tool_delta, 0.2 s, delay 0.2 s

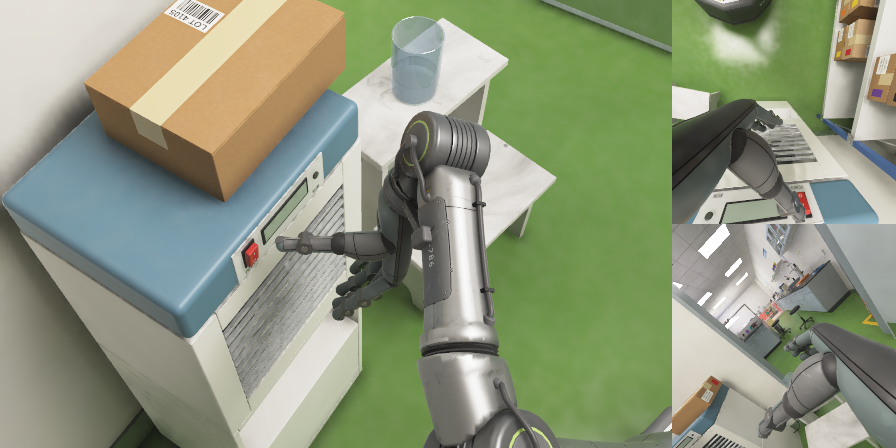R 654 723 969, -94 19 -30, -31 -2 95, 114, tips 18 -13 147, 25 124 148, 5 125 149, -15 125 145, -33 123 122. L -51 851 463, -90 41 -12, -42 -90 8, 114, tips 10 18 144, 26 -129 146, 5 -135 148, -16 -136 142, -37 -131 117. Camera 1447, -3 84 54, 100 3 0

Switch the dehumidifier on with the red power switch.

R500500500500500500500 L517538491501498505500t499501500i500496498m500500500r500501500l500500500
